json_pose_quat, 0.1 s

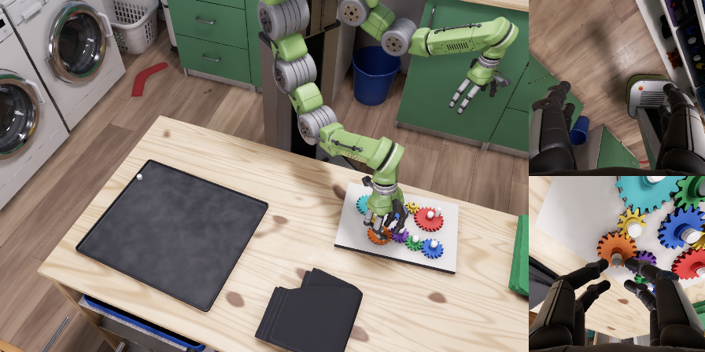R 622 -216 72, 26 -1 -97, 3 100 0, 22, tips 18 -19 147, 18 19 147, -18 18 146, -18 -18 146. L 397 350 97, 0 0 -100, 0 -100 0, 126, tips 18 74 147, 18 -74 147, -18 -74 147, -18 74 147. Base. Camera 1037 -808 1148, -55 30 -78, 52 85 -4
{"right": {"position": [0.622, -0.216, 0.072], "rotation": [0.130, 0.013, 0.991, -0.001], "gripper": 0.022, "thumb": [0.018, -0.019, 0.147], "index": [0.018, 0.019, 0.147], "middle": [-0.018, 0.018, 0.146], "ring": [-0.018, -0.018, 0.146]}, "left": {"position": [0.397, 0.350, 0.097], "rotation": [0.000, -1.000, 0.000, 0.001], "gripper": 0.126, "thumb": [0.018, 0.074, 0.147], "index": [0.018, -0.074, 0.147], "middle": [-0.018, -0.074, 0.147], "ring": [-0.018, 0.074, 0.147]}, "base": [0.000, 0.000, 0.000]}

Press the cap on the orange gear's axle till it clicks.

{"right": {"position": [0.622, -0.216, 0.078], "rotation": [0.129, 0.013, 0.992, -0.002], "gripper": 0.010, "thumb": [0.019, -0.015, 0.145], "index": [0.018, 0.013, 0.145], "middle": [-0.018, 0.014, 0.145], "ring": [-0.018, -0.014, 0.145]}, "left": {"position": [0.398, 0.350, 0.097]}}
